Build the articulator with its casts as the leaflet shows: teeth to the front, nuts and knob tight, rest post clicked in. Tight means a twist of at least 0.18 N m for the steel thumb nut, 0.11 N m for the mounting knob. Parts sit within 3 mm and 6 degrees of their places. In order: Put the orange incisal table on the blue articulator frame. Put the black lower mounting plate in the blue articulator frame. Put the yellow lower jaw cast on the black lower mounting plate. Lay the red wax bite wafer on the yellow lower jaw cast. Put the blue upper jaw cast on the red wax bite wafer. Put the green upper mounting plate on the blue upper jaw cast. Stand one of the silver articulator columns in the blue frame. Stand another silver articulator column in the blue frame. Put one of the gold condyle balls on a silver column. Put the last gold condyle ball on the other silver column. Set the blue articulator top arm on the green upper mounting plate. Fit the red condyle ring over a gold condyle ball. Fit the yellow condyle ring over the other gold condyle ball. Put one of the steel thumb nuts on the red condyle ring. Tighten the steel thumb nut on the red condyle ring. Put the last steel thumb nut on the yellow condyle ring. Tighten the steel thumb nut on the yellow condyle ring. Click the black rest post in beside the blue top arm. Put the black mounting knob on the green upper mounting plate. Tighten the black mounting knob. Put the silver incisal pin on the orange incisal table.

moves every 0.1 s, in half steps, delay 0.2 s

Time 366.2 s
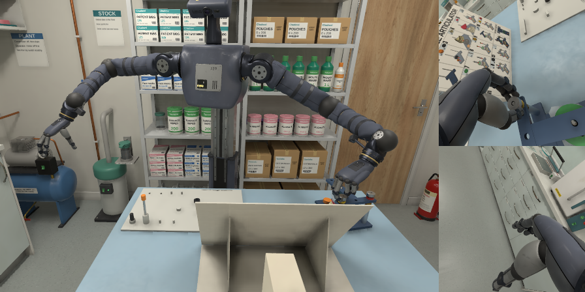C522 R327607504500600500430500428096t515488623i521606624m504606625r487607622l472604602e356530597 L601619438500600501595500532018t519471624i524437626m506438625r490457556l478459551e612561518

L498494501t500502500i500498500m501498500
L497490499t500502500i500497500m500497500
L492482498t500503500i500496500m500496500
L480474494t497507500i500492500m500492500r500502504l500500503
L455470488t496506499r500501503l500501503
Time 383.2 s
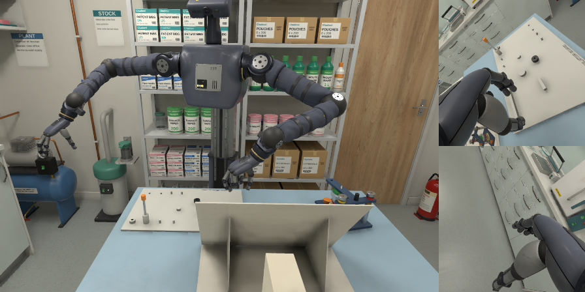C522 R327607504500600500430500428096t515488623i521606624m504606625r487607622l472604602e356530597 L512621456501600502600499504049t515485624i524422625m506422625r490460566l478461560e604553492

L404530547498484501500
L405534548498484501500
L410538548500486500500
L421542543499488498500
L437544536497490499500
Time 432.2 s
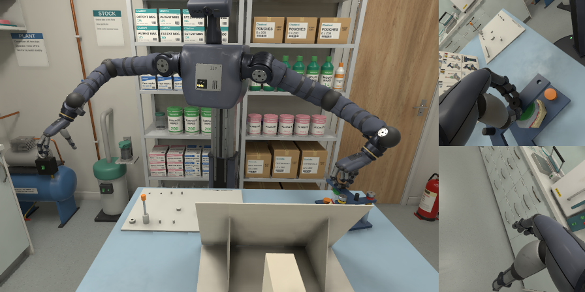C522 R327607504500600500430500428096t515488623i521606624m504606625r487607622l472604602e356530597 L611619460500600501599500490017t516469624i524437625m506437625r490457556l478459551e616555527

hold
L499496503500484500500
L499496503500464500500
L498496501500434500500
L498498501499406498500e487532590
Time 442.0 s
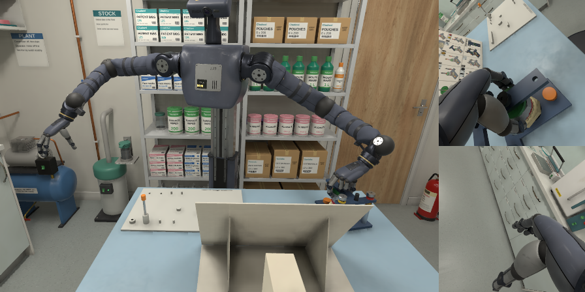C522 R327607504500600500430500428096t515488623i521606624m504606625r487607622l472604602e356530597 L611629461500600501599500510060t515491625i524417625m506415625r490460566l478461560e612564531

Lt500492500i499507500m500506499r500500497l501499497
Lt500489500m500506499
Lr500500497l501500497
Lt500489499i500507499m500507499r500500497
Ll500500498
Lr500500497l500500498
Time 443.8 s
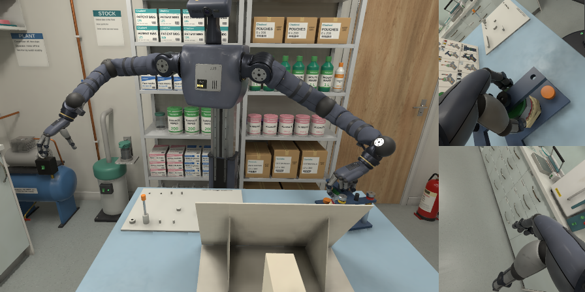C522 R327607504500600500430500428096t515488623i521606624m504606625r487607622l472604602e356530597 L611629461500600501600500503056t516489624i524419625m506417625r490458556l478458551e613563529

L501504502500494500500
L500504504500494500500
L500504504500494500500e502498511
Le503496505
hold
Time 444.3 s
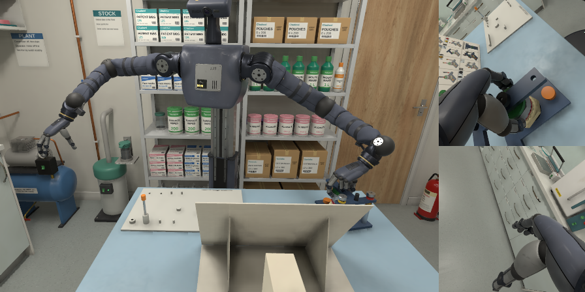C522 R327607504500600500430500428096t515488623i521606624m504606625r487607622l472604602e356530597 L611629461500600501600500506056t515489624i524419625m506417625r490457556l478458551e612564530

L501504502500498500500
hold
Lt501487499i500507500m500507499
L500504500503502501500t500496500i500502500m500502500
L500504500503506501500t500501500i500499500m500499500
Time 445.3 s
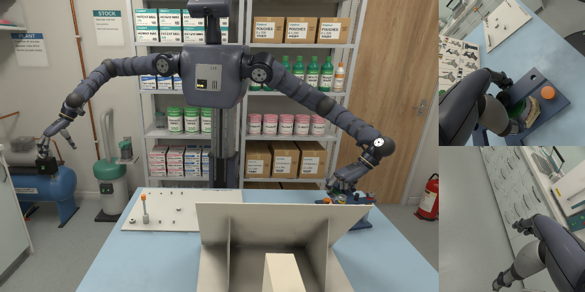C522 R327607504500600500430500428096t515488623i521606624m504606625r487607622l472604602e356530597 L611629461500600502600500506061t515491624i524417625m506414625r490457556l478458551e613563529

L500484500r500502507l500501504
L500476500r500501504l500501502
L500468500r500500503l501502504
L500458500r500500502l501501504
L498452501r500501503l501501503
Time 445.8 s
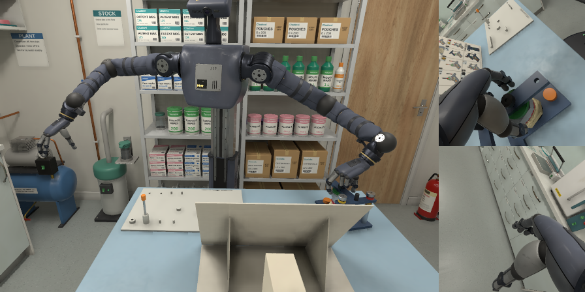C522 R327607504500600500430500428096t515488623i521606624m504606625r487607622l472604602e356530597 L611625461500600501600500505074t515498624i524409625m506408625r490459563l478460555e614562530

L491456501500500500500r500500502l500500502
L480464498r500500501
L457468495500498500500
L436468492e500500512
L415470491500498500500e501500509
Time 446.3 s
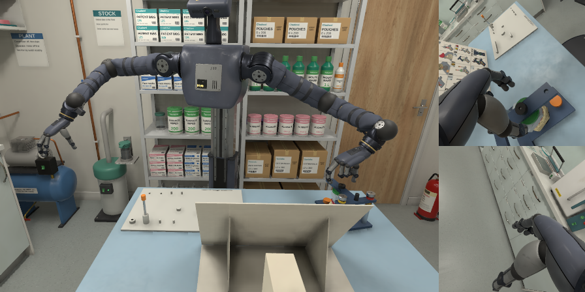C522 R327607504500600500430500428096t515488623i521606624m504606625r487607622l472604602e356530597 L608614460500600501600500506075t515498624i524409625m506408625r490459566l479461560e615559532

L402474489500498500500
L395478489501496502500
L392480488
L391484487498496501500
L393486486498496501500
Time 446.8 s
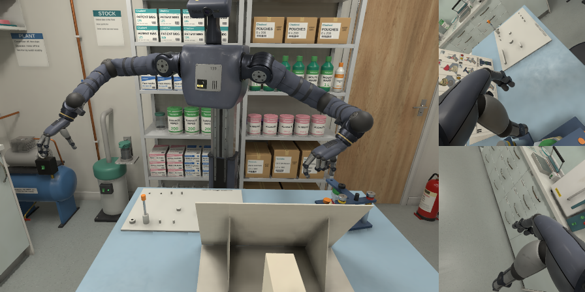C522 R327607504500600500430500428096t515488623i521606624m504606625r487607622l472604602e356530597 L587607458501600501600499508075t515498624i524409625m506408625r490459566l479461560e615560533

L392490488e500492465
L391490487499496503500
L391492487
L391492487498496501500
L391494487498496501500
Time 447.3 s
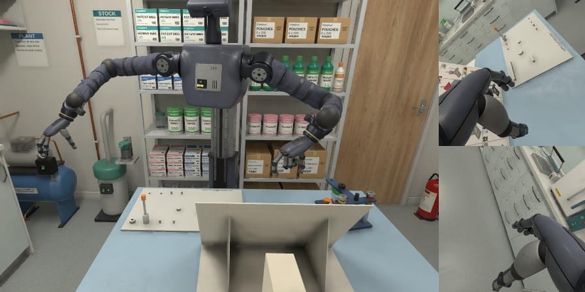C522 R327607504500600500430500428096t515488623i521606624m504606625r487607622l472604602e356530597 L555603455500600501599499511075t515498624i524409625m506408625r490459566l479461560e614559525

L391496487499496503500
L391496487499496503500
L390496485
L390498485498496501500e426566440
L391500487e416564443
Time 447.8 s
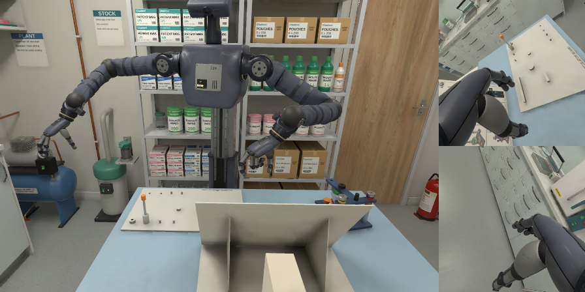C522 R327607504500600500430500428096t515488623i521606624m504606625r487607622l472604602e356530597 L526602452500600502599500514075t515498624i524409625m506408625r490459566l479461560e608561508

L389500488500496500500
L391500487
L392502488498496501500
L392502488
L392504488498496501500
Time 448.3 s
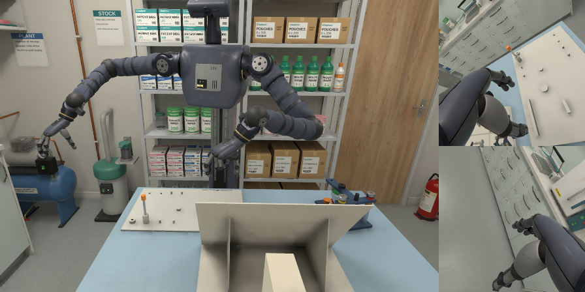C522 R327607504500600500430500428096t515488623i521606624m504606625r487607622l472604602e356530597 L497602449501600502598499517075t515498624i524409625m506408625r490459566l479461560e586577493

L392504488
L392506488500496500500
L392508488
L392512488498496501500
L395514489
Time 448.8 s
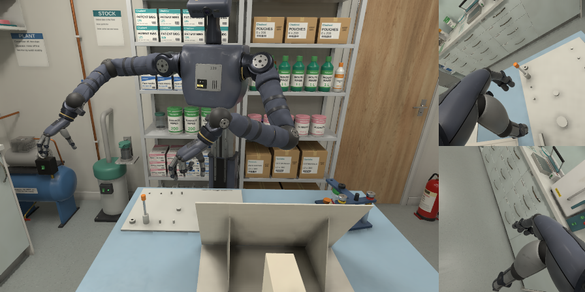C522 R327607504500600500430500428096t515488623i521606624m504606625r487607622l472604602e356530597 L468604446501600502598499521075t515498624i524409625m506408625r490459566l479461560e560582482

L395518489499496503500
L398522490
L409528490
L427532491498498501500
L455534495
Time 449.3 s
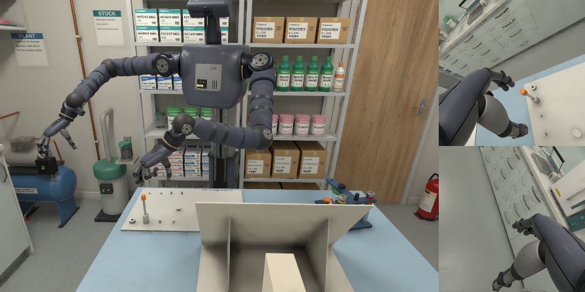C522 R327607504500600500430500428096t515488623i521606624m504606625r487607622l472604602e356530597 L440608443500600502597499523075t515498624i524409625m506408625r490459566l479461560e535582479

L479528496
L496516498
L500506500
hold
hold
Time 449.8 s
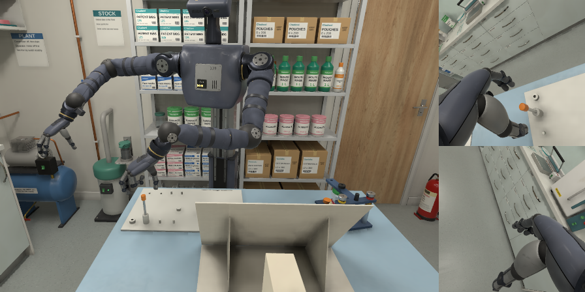C522 R327607504500600500430500428096t515488623i521606624m504606625r487607622l472604602e356530597 L431615442500600501597500524075t515498624i524409625m506408625r490459566l479461560e525581480

L502502499498498501500t500496500i500504500m500504500
L503504501497498499500t500488500i500512500m500512500
L503506501t500488500i500512500m500512500
L501506502t500489500i500511500m500512500
L501508502t500492500i500505500m500505500
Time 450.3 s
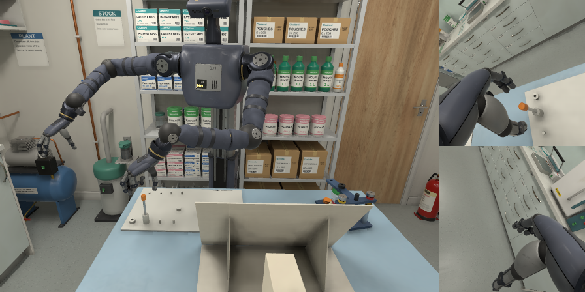C522 R327607504500600500430500428096t515488623i521606624m504606625r487607622l472604602e356530597 L431616442500600500597500525059t515491624i524417626m506416625r490459566l479461560e525581480

L501508502t500498500i500505500m500505500
L501508502t500497500
L501508502t500499500
L501506502t501492499i499504499m500504499r500500499l500500498
L501504502t500499500i500499500m500499500r500500501l501500500
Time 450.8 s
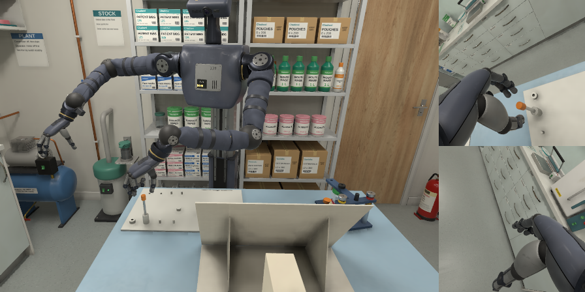C522 R327607504500600500430500428096t515488623i521606624m504606625r487607622l472604602e356530597 L431618443500600500597500525040t515482624i524426626m506426625r490459566l479461560e525582481

L500504500i500499500m500499500
Ll500500501
hold
hold
hold
hold
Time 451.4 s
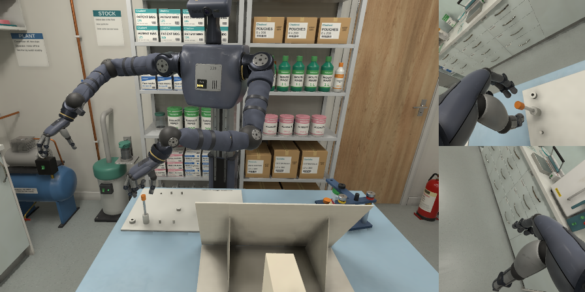C522 R327607504500600500430500428096t515488623i521606624m504606625r487607622l472604602e356530597 L431619443500600500597500525039t515480624i524427625m506426625r490459566l479461560e525582481

L503498501
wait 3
L500508500t500494500i500505500m500505500
L500514500
L499518503t500495500i500505500m500505500
L500516500t500496500i500505500m500505500
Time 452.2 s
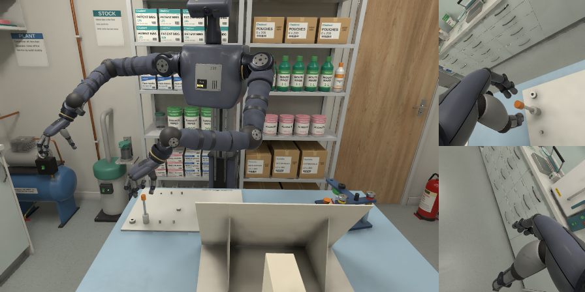C522 R327607504500600500430500428096t515488623i521606624m504606625r487607622l472604602e356530597 L431620443500600500597500525033t515477624i524429625m506429625r490459566l479461560e526582481

L500514500t500496500i500505500m500505500
L500508500t500496500i500505500m500505500
L500504500t500495500i500505500m500505500
L500502500t500496500i500505500m500505500
Lt500495500i500505500m500505500
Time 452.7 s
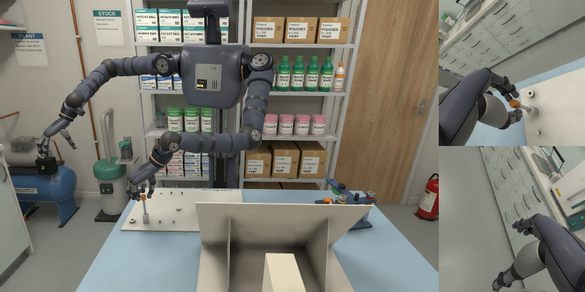C522 R327607504500600500430500428096t515488623i521606624m504606625r487607622l472604602e356530597 L431623443500600500597500525019t515471625i524437625m506437625r490459566l479461560e525583482

Lt500495500i500505500m500505500
Lt499500500i500505500m500501500
Lt500497499i500501499m500501499
Lt501492497i499502498m500503498r500500498l500500499
L502500499t501487496i499503498m500505498r500500497l501500497
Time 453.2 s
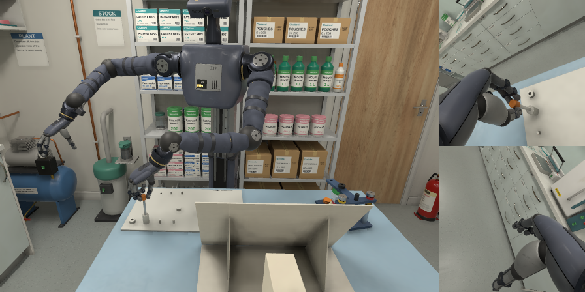C522 R327607504500600500430500428096t515488623i521606624m504606625r487607622l472604602e356530597 L431623443500600500597500525010t515468625i524443626m506442626r490459566l479461560e525583482

L502496499t501489497i499504499
L500490500i499505499r500500497l501499497
L500482500r500500497
L501474502m499506497l500500498
L502462499r499500497l500500498
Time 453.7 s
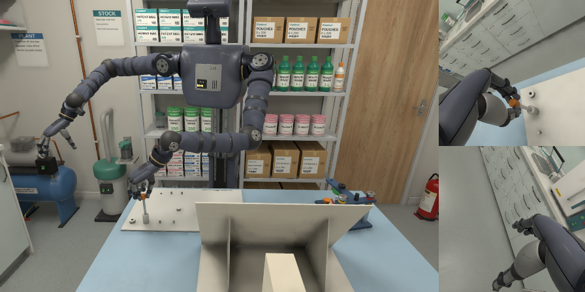C522 R327607504500600500430500428096t515488623i521606624m504606625r487607622l472604602e356530597 L431622443500600500597500525008t515465624i524443625m507442625r491459562l479460556e525583482

L500452500
L500452500m500505498r500499497l500499498
L501458502
L500468500
L500480500r500499498l500499498
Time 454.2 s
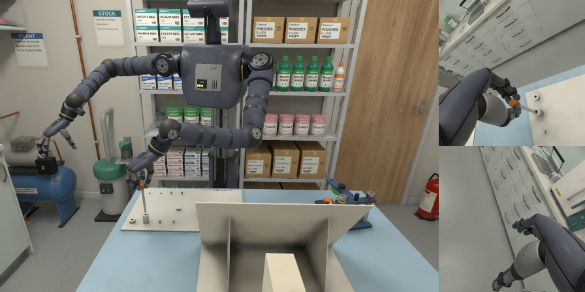C522 R327607504500600500430500428096t515488623i521606624m504606625r487607622l472604602e356530597 L431613443500600500597500525008t515466624i524443626m506442625r490459559l479460553e525581480

L500490500
hold
Li499505498r499499499
hold
L503498501
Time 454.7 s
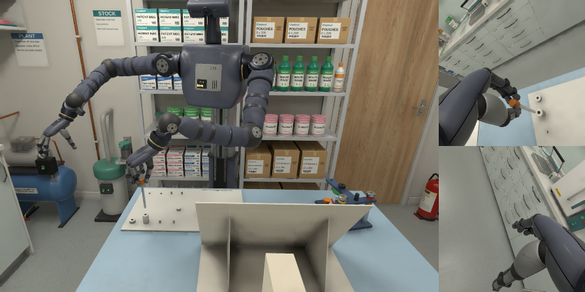C522 R327607504500600500430500428096t515488623i521606624m504606625r487607622l472604602e356530597 L431608443500600500597500525008t515466624i524443626m506442625r490458556l478459551e525579478

L509486499500498500500
L518472496
L541462491500494500500
L567460487500490500500
L589462485501488502500e575498489
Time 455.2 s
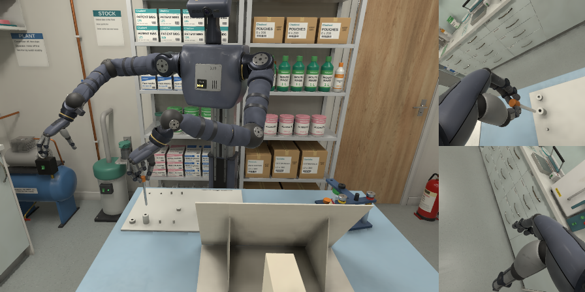C522 R327607504500600500430500428096t515488623i521606624m504606625r487607622l472604602e356530597 L434604442500600500597500526008t515466624i524443625m506442625r490457556l478458551e526579478

L604462486501486502500
L610468489502486499500
L610474492502486499500
L610478496502484499500
L612480500502484499500
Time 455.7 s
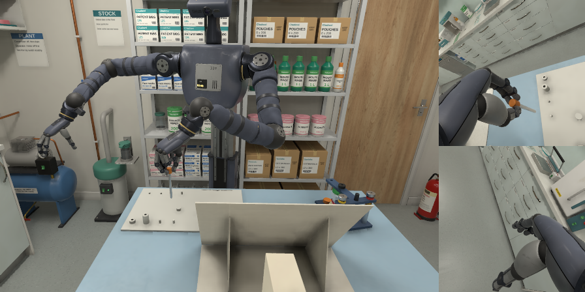C522 R327607504500600500430500428096t515488623i521606624m504606625r487607622l472604602e356530597 L459594438499600500593501538008t515466624i524443625m506442625r490457556l478458551e545579476

L613482501500486500500
L613482504500486500500
L613484509502486499500
L612486511502486499500
L612488514500484500500
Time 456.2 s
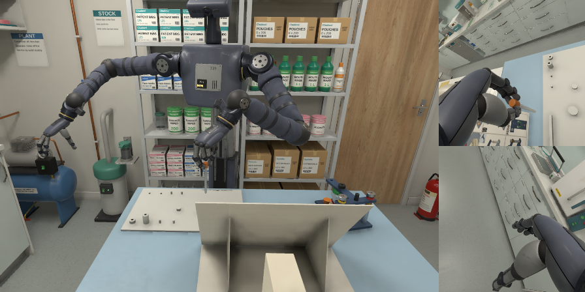C522 R327607504500600500430500428096t515488623i521606624m504606625r487607622l472604602e356530597 L486589438499600499587501549008t515466624i524443625m506442625r490457556l478458551e570578482

L612490519500484500500
L613490520502486499500e594462569
L612492523502486499500e587456578
L610492527500486500500e581454587
L608494528500488500500e564466594
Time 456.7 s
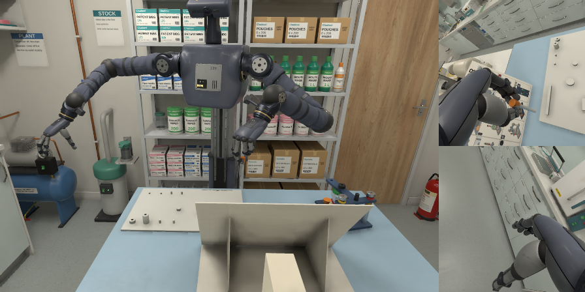C522 R327607504500600500430500428096t515488623i521606624m504606625r487607622l472604602e356530597 L516586442498600500580502561008t515466624i524443625m506442625r490457556l478458551e597570497

L608494531502488499500e539494598
L607496533502486499500
L608498535502486499500
L610500538502486499500
L609502541502486499500
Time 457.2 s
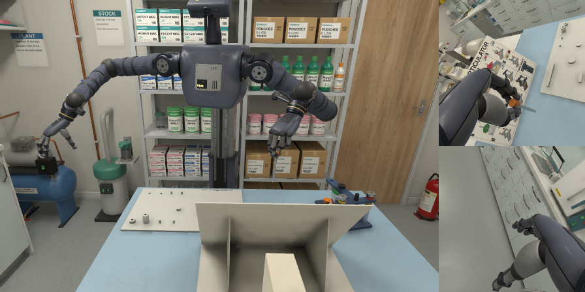C522 R327607504500600500430500428096t515488623i521606624m504606625r487607622l472604602e356530597 L547584451498600499571502571008t515466624i524443625m506442625r490457556l478458551e611565523

L608504542502486499500
L606506543502488499500
L605508546502488499500
L605510549502488499500
L603514550503488501500
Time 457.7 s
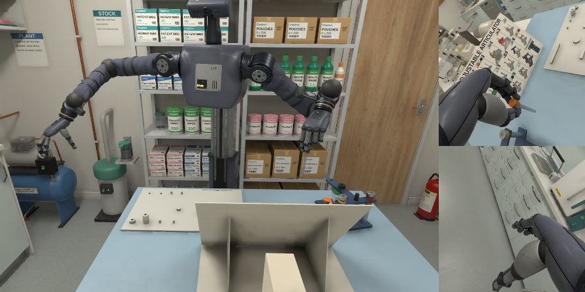C522 R327607504500600500430500428096t515488623i521606624m504606625r487607622l472604602e356530597 L573584460498600499563502578008t515466624i524443625m506442625r490457556l478458551e606573546

L598518550501488502500
L592522547500488500500
L575526539502490499500
L556530531502494499500
L532530518
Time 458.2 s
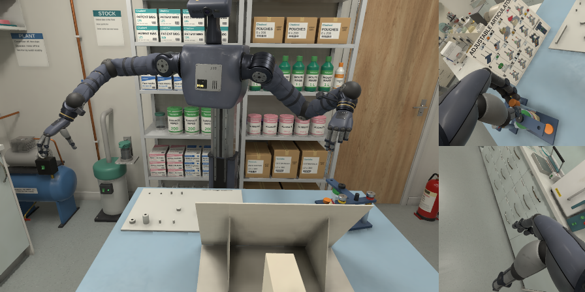C522 R327607504500600500430500428096t515488623i521606624m504606625r487607622l472604602e356530597 L602588474498600498553503585008t515466624i524443625m506442625r490457556l478458551e601575560

L513526506500498500500
L503518501
L500508500
hold
hold
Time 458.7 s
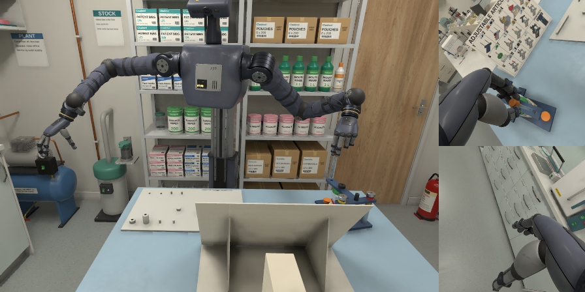C522 R327607504500600500430500428096t515488623i521606624m504606625r487607622l472604602e356530597 L608594477498600499551503586008t515466624i524443625m506442625r490457556l478458551e598576564

L499504498501500497500
L499506494501500495500
hold
hold
hold
hold
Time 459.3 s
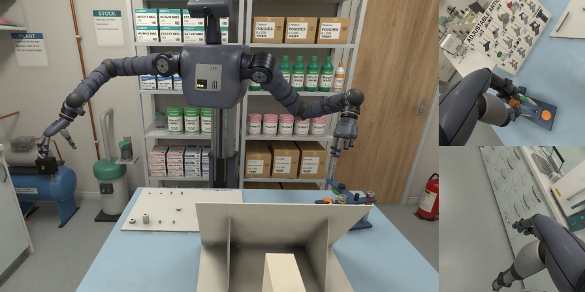C522 R327607504500600500430500428096t515488623i521606624m504606625r487607622l472604602e356530597 L608595476500600499551501586008t515466624i524443625m506442625r490457556l478458551e598576564

L500500500
hold
L500502500
L500504500
L500506500
L500504500
L500504500
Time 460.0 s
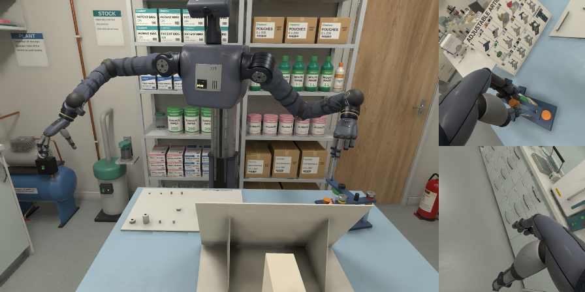C522 R327607504500600500430500428096t515488623i521606624m504606625r487607622l472604602e356530597 L608596476500600499551501586008t515466624i524443625m506442625r490457556l478458551e598576564

L500506500
L500506500
L500504500
hold
L498502501
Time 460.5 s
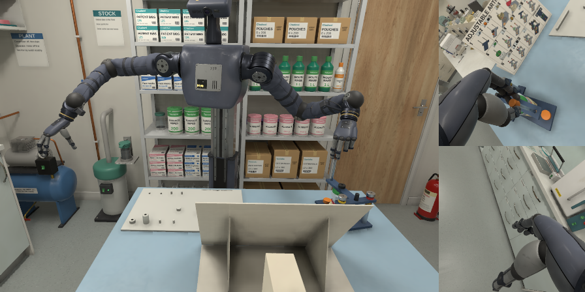C522 R327607504500600500430500428096t515488623i521606624m504606625r487607622l472604602e356530597 L608597476500600499551501586008t515466624i524443625m506442625r490457556l478458551e597577564

hold
L500500500
hold
L500510500
L500522500
L501538502
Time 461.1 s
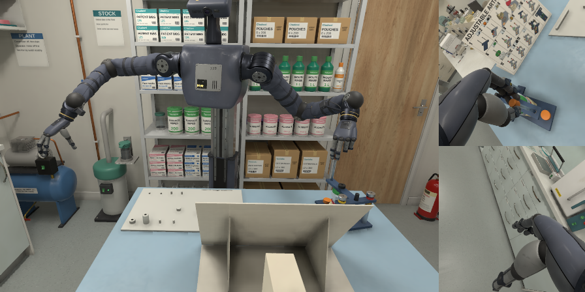C522 R327607504500600500430500428096t515488623i521606624m504606625r487607622l472604602e356530597 L608597476500600499551501586008t515466624i524443625m506442625r490457556l478458551e597577564

L501548502
L500552500
L500548500
L500542500
L498536501
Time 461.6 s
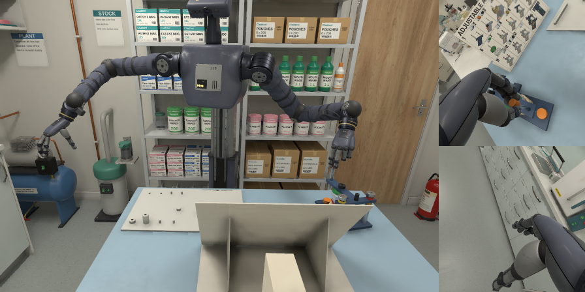C522 R327607504500600500430500428096t515488623i521606624m504606625r487607622l472604602e356530597 L608606476500600499551501586008t515466624i524443625m506442625r490457556l478458551e594579565

L500528500
L500522500
L500518500
L500512500
L500506500
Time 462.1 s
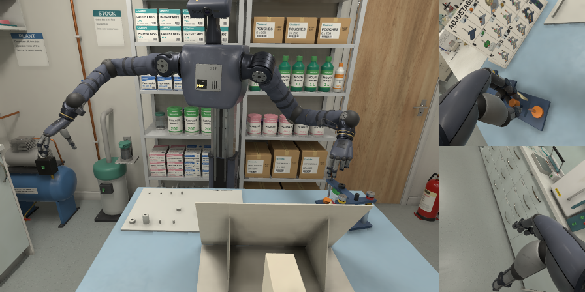C522 R327607504500600500430500428096t515488623i521606624m504606625r487607622l472604602e356530597 L608617476500600499551501586008t515466624i524443625m506442625r490457556l478458551e591582566

hold
hold
Lt500493498i499504499m500503499
L500498500t500498500i500501500m500501500
L500496500t500501500i500499500m500499500
L500492500t500502500i500498500m500498500
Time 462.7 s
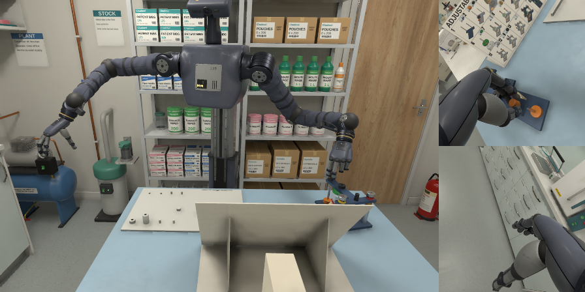C522 R327607504500600500430500428096t515488623i521606624m504606625r487607622l472604602e356530597 L608618476500600499551501586008t515466624i524443625m506442625r490457556l478458551e591582566

L500482500t500503500i500497500m500497500
L500468500t500504500i500496500m500496500
L499452503t500511500i500488500m500489500r500500503l500500503
L494438506t500518500i500480500m500481500r500501504l500501503
L480428517501500502500t500519500i500479500m500480500r500502507l501502506
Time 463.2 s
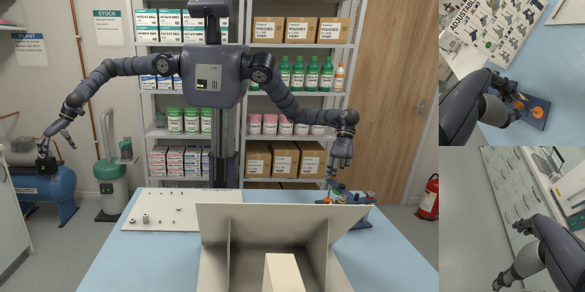C522 R327607504500600500430500428096t515488623i521606624m504606625r487607622l472604602e356530597 L608613476500600499551501586018t515471625i524438626m506437626r490457556l478458551e592581566

L467424530r500501504l500501503
L460430538r500499503l500500503
L459442537r500500502l500500502
L467462527r500500502
L480482517
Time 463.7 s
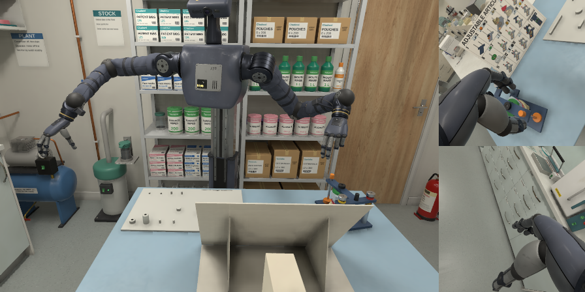C522 R327607504500600500430500428096t515488623i521606624m504606625r487607622l472604602e356530597 L600595483500600499551501586061t515491625i524415626m506415626r490458563l478460557e594577570

L491494508r500501501l501500501
hold
Lr500501501
Ll500501501
hold
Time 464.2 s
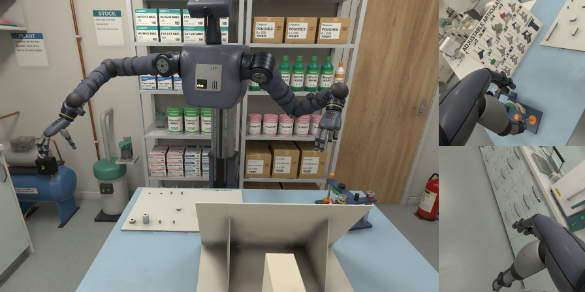C522 R327607504500600500430500428096t515488623i521606624m504606625r487607622l472604602e356530597 L596591486499600499551501586062t515492625i524415626m506415626r490460565l479460559e592576574

hold
hold
hold
hold
hold
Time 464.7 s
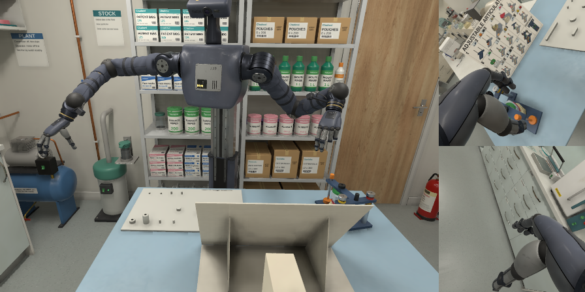C522 R327607504500600500430500428096t515488623i521606624m504606625r487607622l472604602e356530597 L596591486499600499551501586062t515492625i524415626m506415626r490460566l478461560e592576574

hold
hold
hold
hold
hold
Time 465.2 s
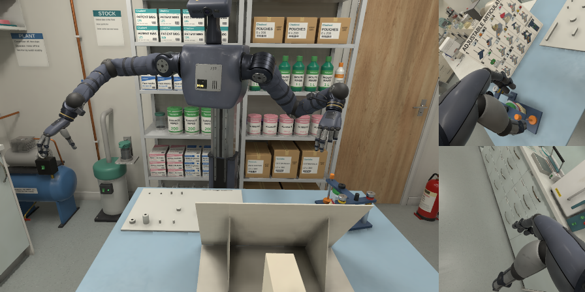C522 R327607504500600500430500428096t515488623i521606624m504606625r487607622l472604602e356530597 L597591486499600499551501586062t515492625i524415626m506415626r490460566l478461560e592576574

done
